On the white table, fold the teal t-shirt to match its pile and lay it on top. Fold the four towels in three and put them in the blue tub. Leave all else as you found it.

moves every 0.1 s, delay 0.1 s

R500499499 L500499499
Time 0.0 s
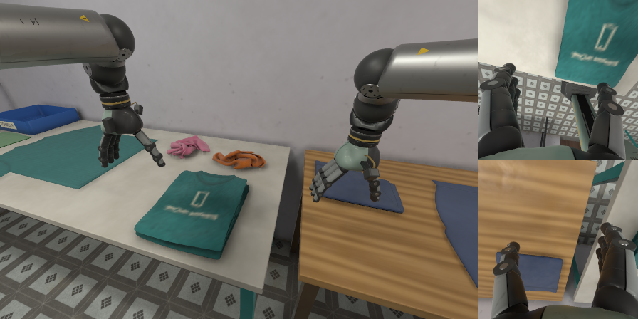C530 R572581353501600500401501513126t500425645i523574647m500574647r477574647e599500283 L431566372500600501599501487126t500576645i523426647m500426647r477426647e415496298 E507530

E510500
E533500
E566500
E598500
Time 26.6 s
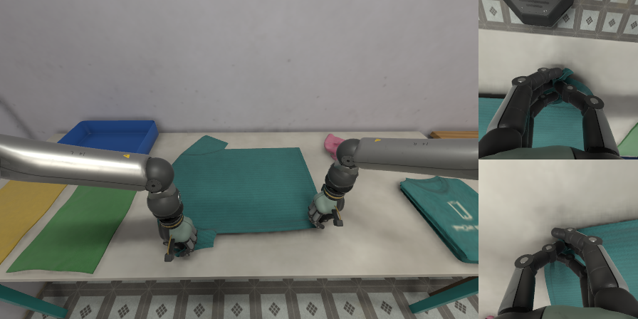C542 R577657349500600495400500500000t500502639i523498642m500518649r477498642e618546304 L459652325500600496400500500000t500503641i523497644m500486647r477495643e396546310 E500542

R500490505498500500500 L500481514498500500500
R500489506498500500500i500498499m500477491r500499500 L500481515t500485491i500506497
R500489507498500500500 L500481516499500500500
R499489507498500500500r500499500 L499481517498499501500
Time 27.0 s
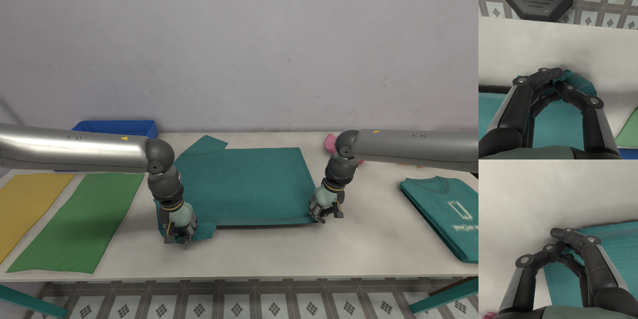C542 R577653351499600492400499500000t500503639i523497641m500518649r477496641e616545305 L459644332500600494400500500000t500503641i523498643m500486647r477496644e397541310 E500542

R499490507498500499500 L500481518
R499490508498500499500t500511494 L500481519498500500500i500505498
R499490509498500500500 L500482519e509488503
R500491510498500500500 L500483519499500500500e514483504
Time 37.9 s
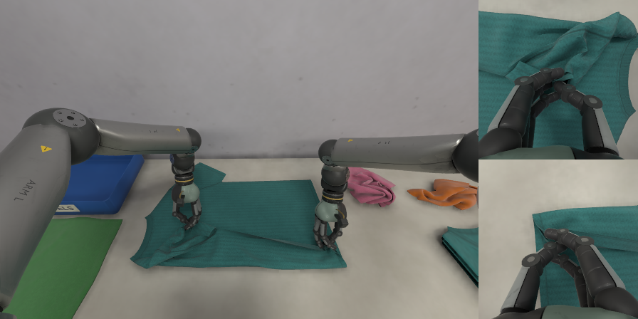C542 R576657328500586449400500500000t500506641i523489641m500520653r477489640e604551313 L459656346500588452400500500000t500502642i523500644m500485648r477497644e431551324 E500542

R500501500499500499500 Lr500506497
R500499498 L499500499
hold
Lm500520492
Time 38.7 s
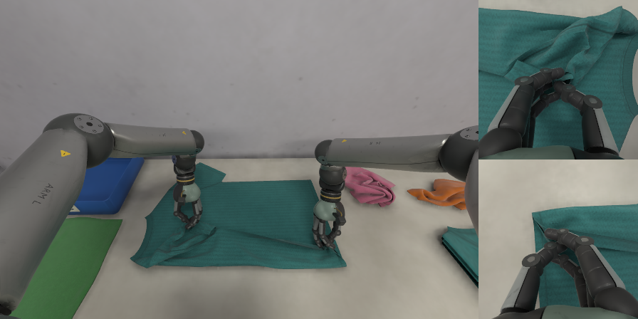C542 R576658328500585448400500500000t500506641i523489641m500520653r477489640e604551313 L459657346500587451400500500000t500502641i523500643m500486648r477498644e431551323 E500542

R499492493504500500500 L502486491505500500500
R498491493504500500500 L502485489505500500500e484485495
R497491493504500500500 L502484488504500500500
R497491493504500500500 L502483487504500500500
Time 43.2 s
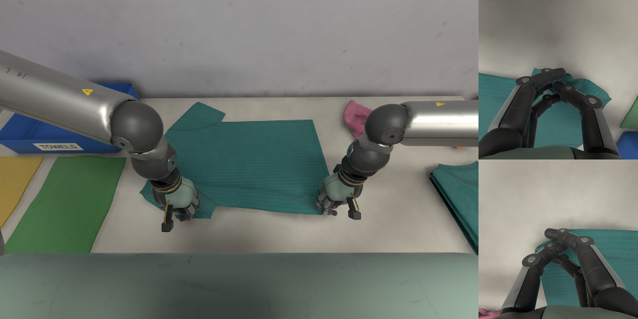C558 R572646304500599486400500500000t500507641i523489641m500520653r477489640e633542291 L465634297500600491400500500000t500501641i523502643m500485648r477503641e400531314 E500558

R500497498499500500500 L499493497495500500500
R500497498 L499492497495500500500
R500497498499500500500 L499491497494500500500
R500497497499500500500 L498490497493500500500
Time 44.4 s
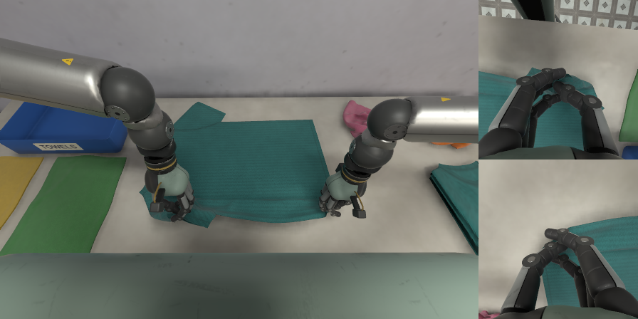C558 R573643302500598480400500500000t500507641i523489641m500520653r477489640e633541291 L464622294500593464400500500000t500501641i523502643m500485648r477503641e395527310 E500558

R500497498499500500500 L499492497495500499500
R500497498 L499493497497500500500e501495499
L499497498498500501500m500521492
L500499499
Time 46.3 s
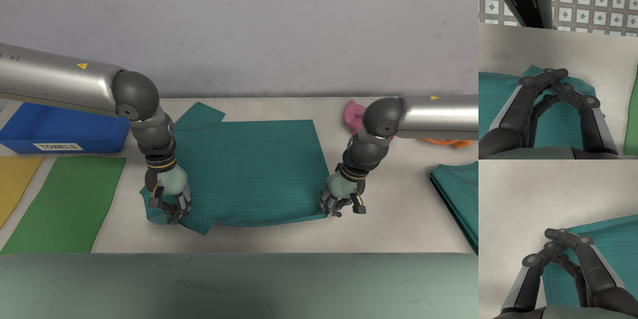C558 R574646303500596473400500500000t500507641i523489641m500520653r477489640e631542293 L461627294500590457400500500000t500498641i523505642m500484649r477504641e395532311 E500558

R501501508498500500500 L497509513i500502499m500524491
R501500508498500500500 L497508515499500500500t500485490
R501500509497500500500 L497507517e509500506
R501500510497500500500 L498506519
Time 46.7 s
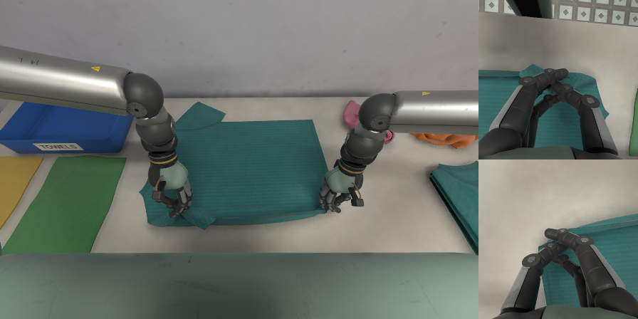C558 R575646306500595470400500500000t500506641i523489641m500520653r477489640e629542296 L460632300500589455400500500000t500498641i523506642m500484650r477505641e397533313 E500558

R500500511498500500500 L498505520
R500500511498500500500 L498504519500500500500
R500500511498500500500 L499503519
R500500510498500500500 L499504520500500500500
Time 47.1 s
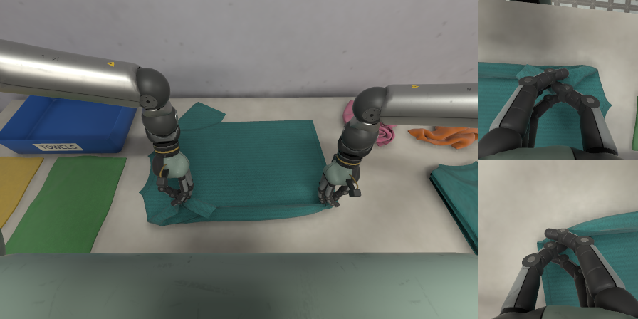C558 R576647311500594466400500500000t500506641i523489641m500520653r477489640e626542299 L460634309500589455400500500000t500498641i523506641m500484650r477505641e400534315 E500558

R500500511498500500500 L499505521
R500500511498500500500 L499505521499500500500
R500500511497500500500e487498512 L499505520
R499501511 L499505520
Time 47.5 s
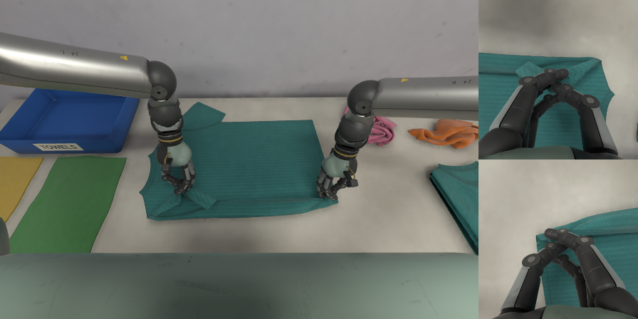C558 R576647316500593462400500500000t500507641i523489641m500520653r477489640e623542303 L459637319500589454400500500000t500498641i523506641m500484650r477505641e404535318 E500558

R499501511498500500500 L499505521500500500500e517501508
R500501510498500500500 L499505520e518500508
R500502510497500500500 L499506520500500500500
R500502510497500499500 L499507519
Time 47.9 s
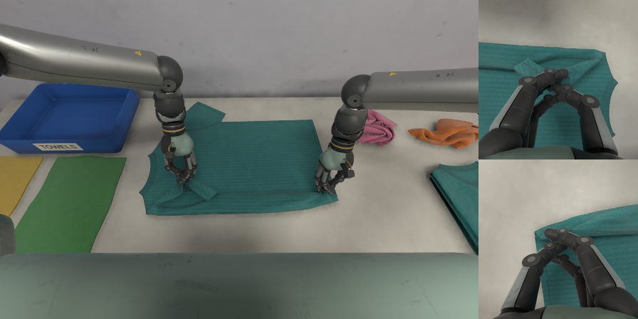C558 R576648321500591459400500500000t500506641i523489641m500520653r477489640e618542307 L459639328500588453400500500000t500498641i523506641m500484650r477505641e411535320 E500558

R499502510 L499508518500500500500m500525490
R499503509498500500500 L499508517
R500503508 L500508516499500500500
R500503508498500500500 L500508516
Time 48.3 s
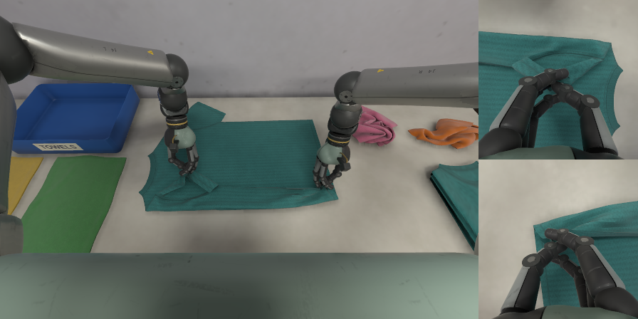C558 R576649326500589455400500500000t500507641i523489641m500520653r477489640e614544311 L459642336500588452400500500000t500498641i523506641m500484650r477505641e417538323 E500558

R500503508497500500500 L500509514
R499504507497500500500 L499509513
R499504506498500500500 L499509512500500500500
R500504506498499500500 L499509511
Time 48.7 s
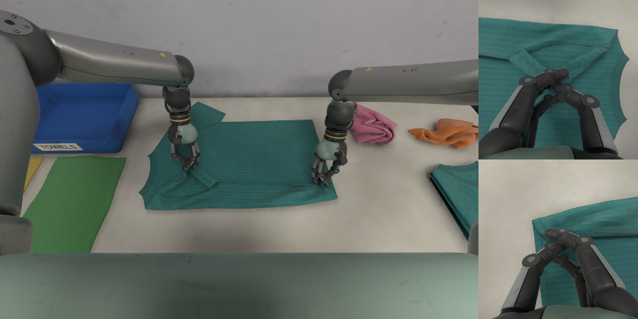C558 R576651329500587452400500500000t500506641i523489641m500520653r477489640e609545314 L459647343500588452400500500000t500498641i523506641m500484650r477505641e424542325 E500558

R500504505498500500500 L499509510500500500500
R499504505498500500500 L500508509
R499503504498500500500e485502508 L500508507500500500500
R499503503498500499500e482499509 L499507505499500500500
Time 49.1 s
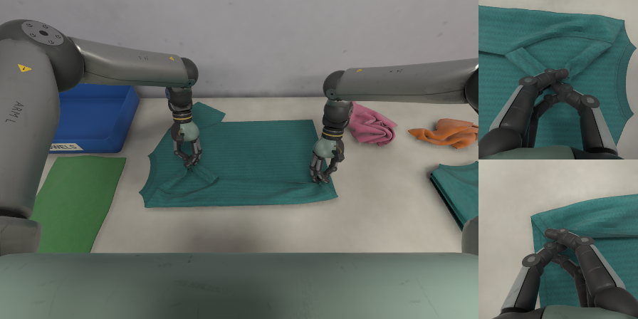C558 R576653332500586448400500500000t500506641i523489641m500519653r477489640e604547317 L459651348500587451400500500000t500498641i523506641m500484650r477505641e429545327 E500558

Re489500506 L499503503
hold
R500499498500500500500
hold
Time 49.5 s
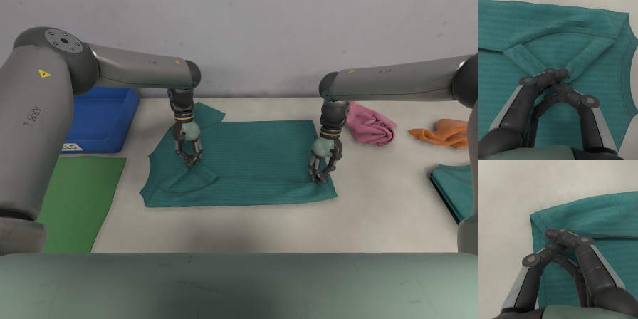C558 R576654333500585447400500500000t500507641i523489641m500520653r477489640e602547318 L459652349500587450400500500000t500498641i523506641m500484650r477505641e431547327 E500558

R500499499
hold
L499500498
hold
L499500498
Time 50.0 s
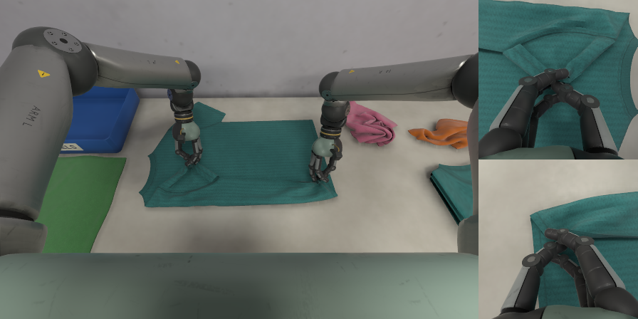C558 R576654333500585447400500500000t500507641i523489641m500520653r477489640e602547318 L459653349500587450400500500000t500498641i523506641m500484650r477505641e431547327 E500558

hold
L499499498
hold
Rt500510494i500501501m500471489r500502501 Lt500487492i500499500m500523491r500499500
R500499499t500501496i500509503m500478490r500510503 L499499499t500498498i500493503m500516494r500493503
Rt500485503i500517505m500487493r500517505 Lt500510503i500486505m500508497r500487505
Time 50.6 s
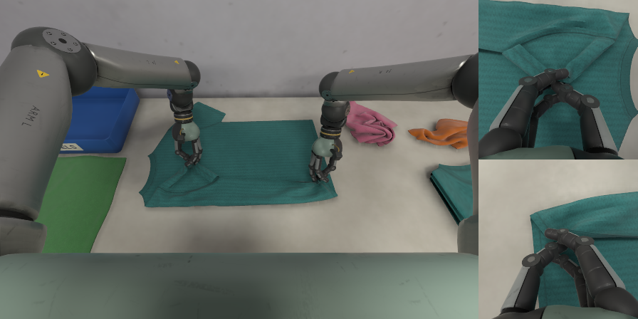C558 R576654333500585447400500500000t500507641i523490641m500520653r477489641e602547318 L459653349500587450400500500000t500498641i523506642m500484650r477505641e431547327 E500558

Rt500481504i500517504m500491494r500520505 Lt500514504i500484505m500506497r500486505
R500500499t500479505i500515504m500492495r500515504 L500500499t500515504i500485503
Rt500472505i500502501m500493497r500502501 Lt500513503i500491502m500505497
Rt500452502i500493498m500491496r500492498 Lt500506502i500497501m500502499
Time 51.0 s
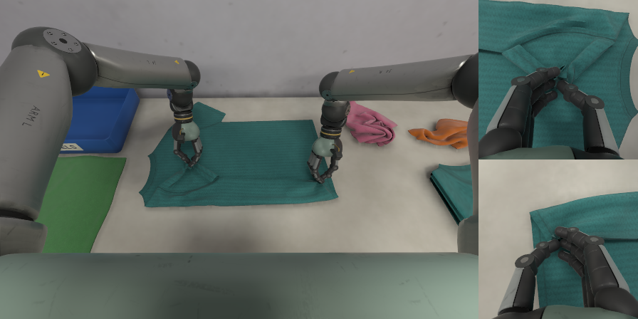C558 R576654333500585447400500500004t500488647i523507646m500510647r477508646e602547318 L459653349500587450400500500004t500510644i523490646m500489647r477491646e431547327 E500558

Rt500491497i500482495m500481495r500482495 Lt500501500m500500499
Rt500502496i500487497m500486497r500487497 Lt500501499i500499499m500496500r500496500
R500499499t500518496i500500501m500499501r500500501 L499499499t500501499i500499499
Rt500516498i500515503m500514503r500515503 Lt500501500
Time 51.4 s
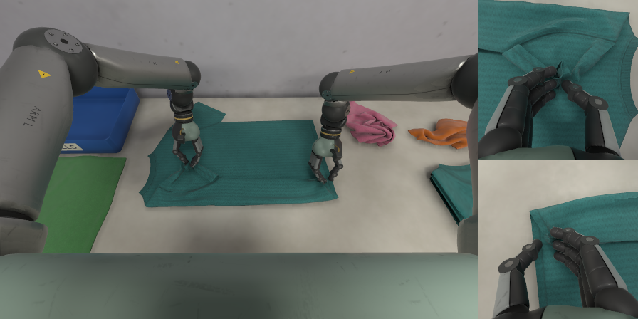C558 R576654333500585447400500500007t500470646i523494643m500494643r477494643e602547318 L459653349500587450400500500008t500514645i523488647m500489646r477489646e431547327 E500558

Rt500513499i500519503m500516503r500519503 L499499499
Rt500507499i500516502m500516502r500516502 Lt500503500i500496500m500497500r500497500
R500499499t500502499i500511501m500511501r500511501 L499499499
hold
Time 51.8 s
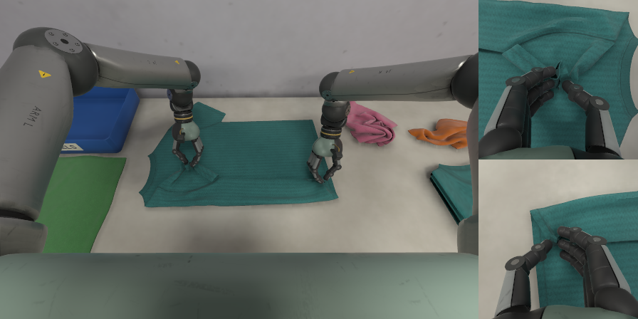C558 R576654333500585447400500500010t500483645i523512646m500511646r477512646e602547318 L459653349500587450400500500013t500516645i523486646m500486646r477486646e431547327 E500558

Rt500499500
R500499499t500497500i500503500m500504500r500503500 L499500499t500503500i500497500m500497500r500497500
R500499500i500503500m500504500r500503500 Lt500503500r500497500
Ri500503500
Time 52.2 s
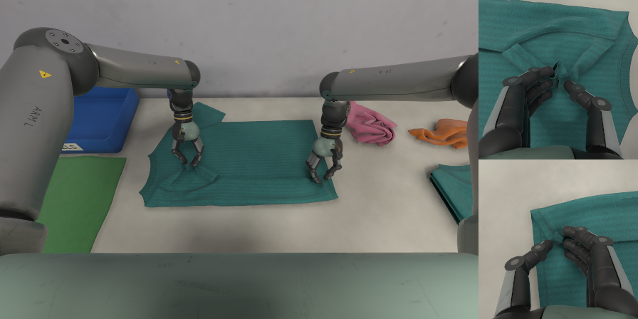C558 R576654333500585447400500500018t500481645i523517646m500517646r477517646e602547318 L458653350500587450400500500019t500519645i523482646m500482646r477483646e431547327 E500558

R500499499 L499499499
Rt500497500i500504500m500503500r500503500 Lt500504500i500497500m500497500r500497500
Rt500497500m500503500r500503500 L499499499m500497500r500497500
R500499499t500497500 Lr500497500
hold
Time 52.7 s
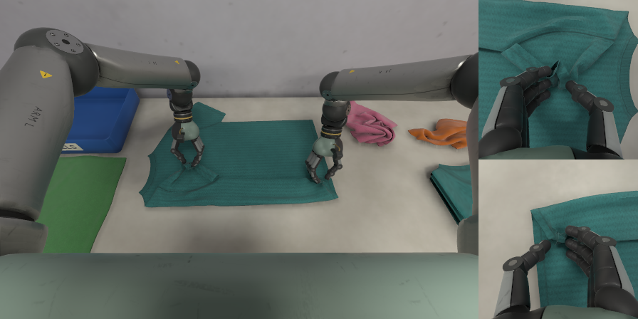C558 R577654333500585447400500500025t500478645i523521647m500521646r477521646e602547318 L458653350500587450400500500025t500523645i523479646m500479646r477479647e432547327 E500558

Rt500496500i500503500m500503500r500503500 L500500499t500503500i500497500m500496500r500497500
R500499499m500503500r500503500 Lt500503500i500497500r500497500
Rr500503500 L499499499
R500499499
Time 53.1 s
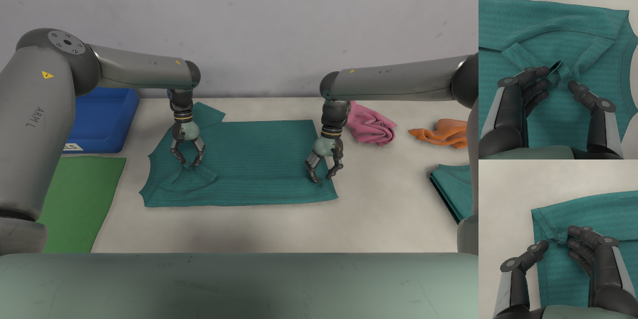C558 R577654333500585447400500500032t500474645i523524647m500524646r477524646e602547318 L458653350500587450400500500033t500526645i523476646m500476646r477476647e432547327 E500558

Rt500497500i500503500m500503500r500503500 L499499499t500503500i500497500m500497500r500497500
R500499500t500497500i500503500m500503500r500503500 Lt500503500i500497500r500497500
Ri500503500 L499500499i500497500
R500500499m500502500
Rt500497500i500503500m500503500r500503500 Lt500503500i500497500m500497500r500497500
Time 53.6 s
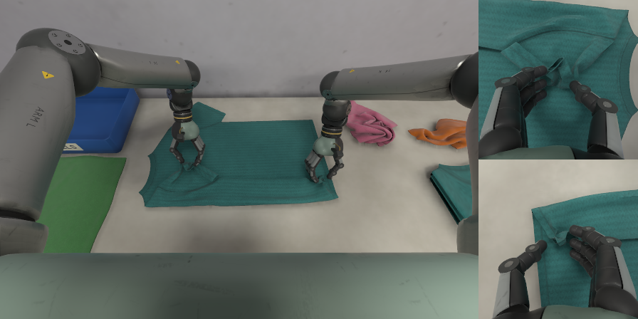C558 R577654334500585447400500500037t500472645i523527647m500527646r477527647e601547318 L458653350500587450400500500038t500528645i523473646m500473646r477473647e432547327 E500558

R500499499t500497500i500503500m500503500r500503500 L500499499t500503500i500497500m500497500r500497500
Rt500497500m500503500 Lt500503500r500497500
R500499499 L499499499
Rt500497500i500503500m500503500r500503500 Lt500503500i500497500m500497500r500497500
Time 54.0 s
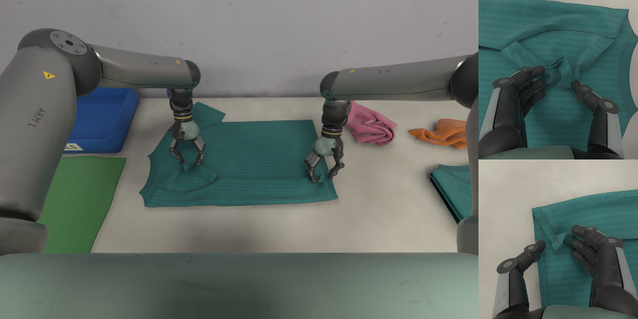C558 R577654334500585447400500500043t500469645i523530647m500530646r477530647e601547318 L458653351500587450400500500043t500531645i523470646m500470646r477470647e432547327 E500558

R500499499t500496500i500503500m500503500r500503500 L499499499t500504500i500497500m500497500r500497500
Rt500497500r500503500 Lt500503500i500497500
R500499499
R500497500501500500500i500501500m500501500 L499498500501500500500m500499500r500499500
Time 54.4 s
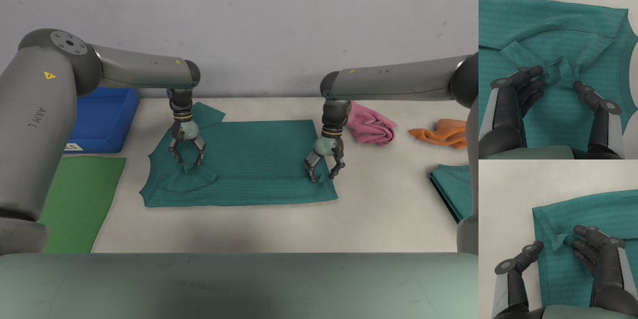C558 R577654334500585447400500500048t500466645i523532647m500532646r477532647e601547318 L458653351500587450400500500049t500534645i523468646m500468646r477468647e432547327 E500558

R500493503505500500500t500499500 L499494502504500500500t500501500m500499500
R500488506507500500500i500501500m500501500r500501500 L499490504507500500500i500499500r500499500
R500485508508500500500t500499500 L499487505508500500500t500501500m500499500
R500485510508500500500t500499500i500501500m500501500r500501500 L499486507507500500500t500501500i500499500m500499500r500499500
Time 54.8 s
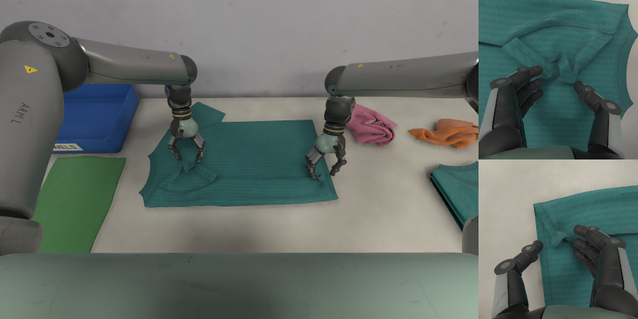C558 R578650337500589455400501500050t500465645i523533647m500533646r477533647e606543316 L458649353500591458400500500050t500534645i523467646m500467646r477467647e427543326 E500558

R501485513508500500500i500501500r500501500 L499485509507500500500r500499500
R501485515508500500500t500498500m500501500r500501500 L499484510507500500500t500502500i500499500m500499500r500499500
R501484516508500500500i500501500 L498484510507500500500m500499500r500499500
R502484516508500500500t500499500 L498483510508500500500t500501500
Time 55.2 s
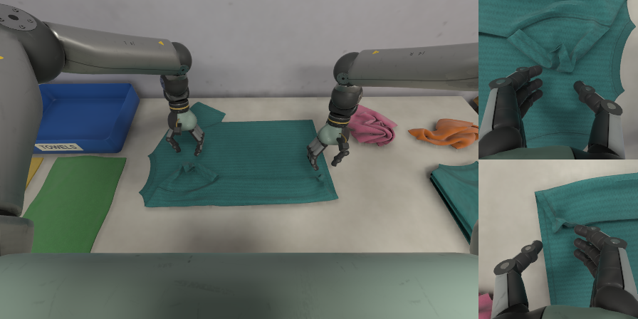C558 R578644344500594466400500500051t500464645i523534647m500534646r477534647e609538313 L457643358500595468400500500052t500536645i523466646m500466646r477466647e422537325 E500558

R502485515507500500500 L498484510508500500500e494486496
R501485516508500500500t500499500i500501500m500501500r500501500 L498484510507500500500t500501500i500499500m500499500r500499500
R501486516508500500500 L498485510507500500500
R502487515508500500500i500502500m500502500r500502500 L498486509507500500500i500498500m500498500r500498500
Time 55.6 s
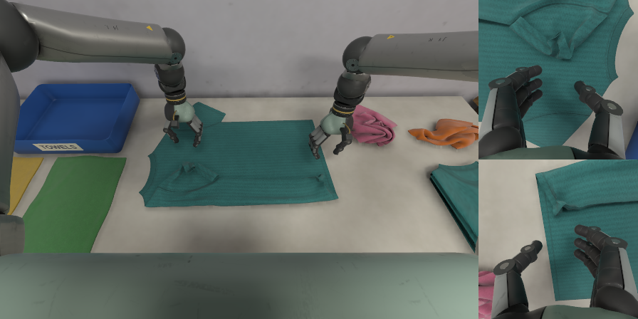C558 R579638352500597477400500500052t500464645i523534647m500534646r477534647e612534311 L457636363500598478400500500053t500536645i523466646m500466646r477466647e419532323 E500558

R502488514508500500500t500499500 L498486508507500500500t500501500
R501489512508500500500t500499500 L498488507507500500500t500501500
R501490509508500500500 L498490506507500500500
R501493506506500500500e503495496 L499492504506500500500t500501500
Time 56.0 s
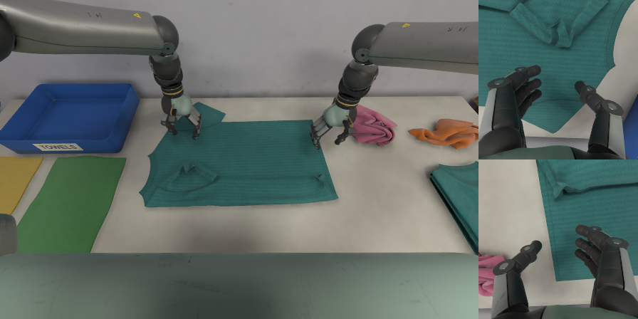C558 R580634358500599489400500500054t500463645i523536647m500535646r477536646e615532308 L456631367500599489400500500055t500537645i523464646m500464646r477464647e415528320 E500558

hold
hold
hold
hold
